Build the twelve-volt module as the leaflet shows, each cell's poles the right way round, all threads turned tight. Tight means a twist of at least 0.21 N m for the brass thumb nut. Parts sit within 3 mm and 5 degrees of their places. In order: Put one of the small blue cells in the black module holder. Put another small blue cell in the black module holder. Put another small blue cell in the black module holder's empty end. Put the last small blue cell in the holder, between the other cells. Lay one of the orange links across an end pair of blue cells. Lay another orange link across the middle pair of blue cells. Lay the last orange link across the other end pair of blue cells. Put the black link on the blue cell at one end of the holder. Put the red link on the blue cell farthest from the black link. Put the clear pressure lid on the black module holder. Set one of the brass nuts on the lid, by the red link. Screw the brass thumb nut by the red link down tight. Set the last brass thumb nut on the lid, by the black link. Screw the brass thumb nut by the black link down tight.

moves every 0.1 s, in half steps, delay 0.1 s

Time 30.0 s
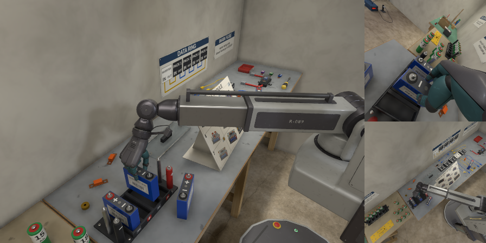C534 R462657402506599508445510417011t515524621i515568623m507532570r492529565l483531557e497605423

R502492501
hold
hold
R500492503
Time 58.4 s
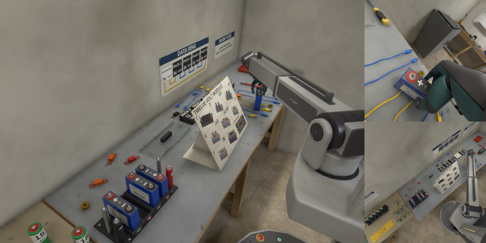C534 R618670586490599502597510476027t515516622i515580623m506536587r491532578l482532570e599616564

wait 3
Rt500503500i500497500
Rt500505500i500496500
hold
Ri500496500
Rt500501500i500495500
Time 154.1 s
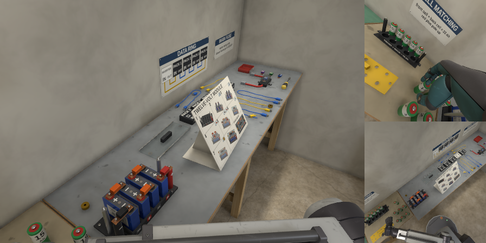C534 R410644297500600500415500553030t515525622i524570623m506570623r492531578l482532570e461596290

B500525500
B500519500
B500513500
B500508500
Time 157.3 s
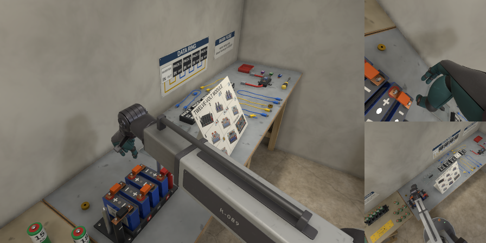C534 R452649427524596516418511556038t514521622i524574623m506574623r492531578l482532570e482599391

R537506615505500493500
R537504615505502493500
R538504617506502495500
R537506615506500495500
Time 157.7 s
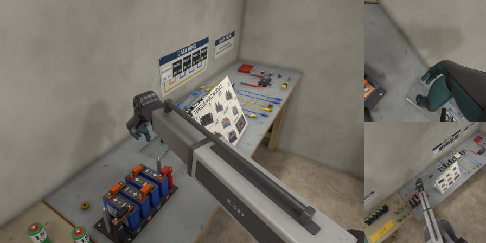C534 R461651453528594519419513557038t514521622i524574623m506574623r492531578l482532570e486600414

R535506614507500493500
R537504612507500493500
R536506611505500493500
R536512608505500493500
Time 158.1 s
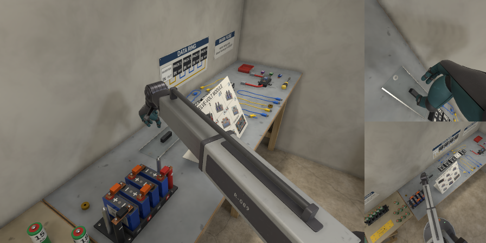C534 R471652482533592522419515557038t514521622i524574623m506574623r492531578l482532570e490601436

R535524598504500496500
R531538585504500496500
R524550556
R514554525
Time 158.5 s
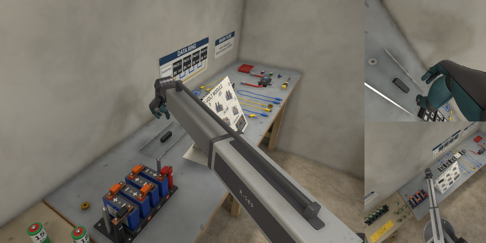C534 R478660500536590524420517557038t514521622i524574623m506574623r492531578l482532570e494608453

R505536506
R500512500
R499502499
hold
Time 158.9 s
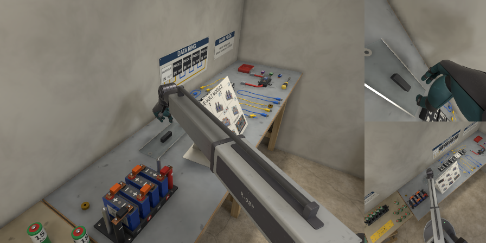C534 R479665501536590525420516557038t514521622i524574623m506574623r492531578l482532570e495613453

hold
hold
hold
R497500497
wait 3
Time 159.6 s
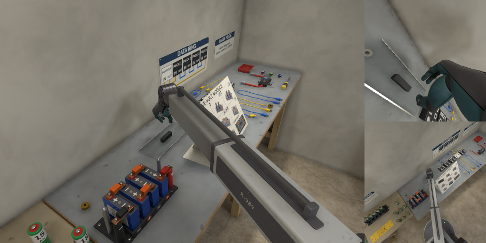C534 R479665501536590525420516557038t514521622i524574623m506574623r492531578l482532570e495613453

R499522496
R498544491
R495558491501502501500
R496564493
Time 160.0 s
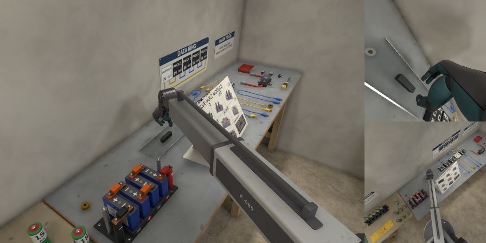C534 R478673499536590525420516558038t514521622i524574623m506574623r492531578l482532570e495620451

R497560494
R499554496
R499546499
R500540500
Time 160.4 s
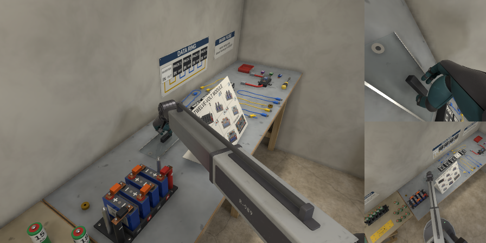C534 R478685498536590525420515558038t514521622i524574623m506574623r492531578l482532570e495631451

R500524500
Ri500501500
hold
Ri501502500
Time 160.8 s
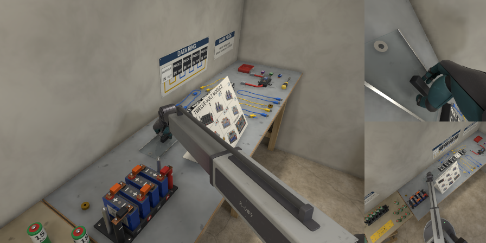C534 R478687498535590526420514558037t514521622i523573623m506574623r492531578l482532570e495633450

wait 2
Rt501504500i501498500m500497500
Rt501508500i501494500m500493500
Rt500511500i501490500m500490500
Rt500511500i501489500m500489500
Rt500502500i501494500m500498500
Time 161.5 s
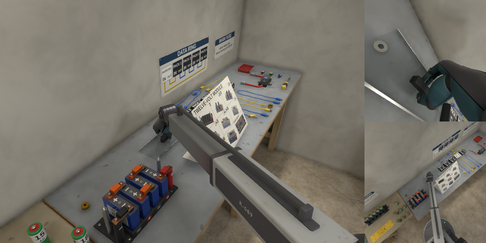C534 R478687498535590526420514558022t515529622i523567623m506566623r492531578l482532570e495633450

Rt501506498i500498499m500497499r500499498l501500500
R501508499t502514494i499494498m500493496r500499496l501499497
Rt503523490i499490497m499488495l501499496
Rt502521491i499489497r500499496l502499496
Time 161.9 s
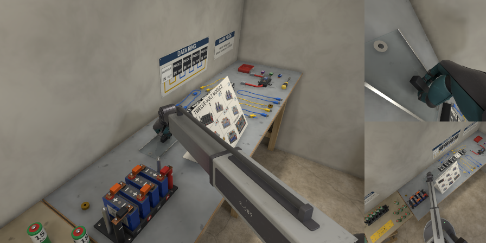C534 R478688498535590525420514558016t515533621i523564623m506564622r492531576l482532568e495633450

Ri499489497m499488495r500499496l502500496
Rr500499496l501500496
Rr500499496l501499496
Rr500499496l500499496
R501490501r500499496l501500496
R501464501r500499496
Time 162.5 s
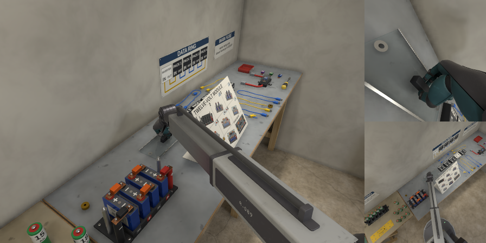C534 R478688498535590525420515558015t515533621i523564622m506564622r492529570l484530560e495632451

R500428500r500499496
R499398499r500500496l500500498
R497390494
R495390486
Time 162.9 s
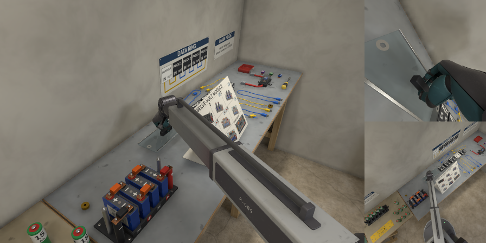C534 R478671498535590525420515558015t515534621i523564622m506564622r492528566l484531557e495616450

R493396469r500500497
R487406447
R482418424
R478434407499502499500
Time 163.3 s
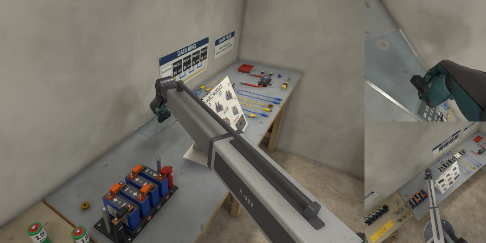C534 R476649489535590525420515558015t515534621i523564622m506564622r492528564l483531556e493597439

R475450398
R474458391
R474464388
R474468388
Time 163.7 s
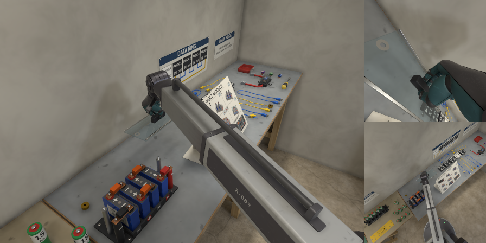C534 R470637463536590525421516559015t515534621i523564622m506564622r492528564l483531556e490589417

R472478385
R472492385500502500500
R473506387
R473518387
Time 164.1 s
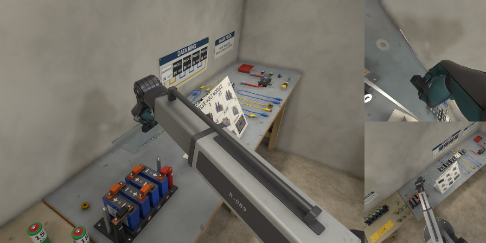C534 R465635441536590525421515559015t515534621i523564622m506564622r492528564l483531556e486588393

R473526387
R473528387
R473526390
R475526395497502500500
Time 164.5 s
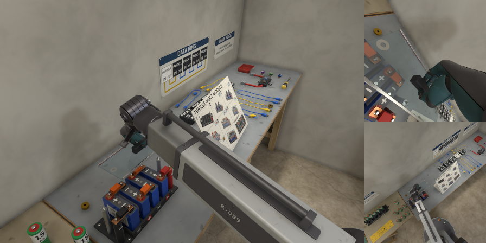C534 R460640415536590525421515560015t515534621i523564622m506564622r492528564l483531556e483593370

R479528408
R485530433
R489522461t501519492
R495510486
